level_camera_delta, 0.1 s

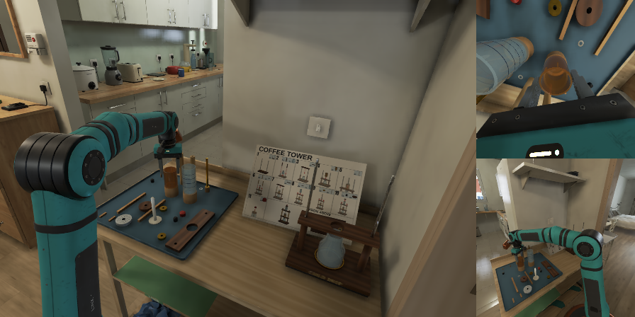R -274 550 971, 0 100 0, -99 0 -16, 57. Base. Camera 676, 2 44 90, 100 -4 0

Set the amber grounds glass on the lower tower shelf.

R500487500500500500490 B500500500
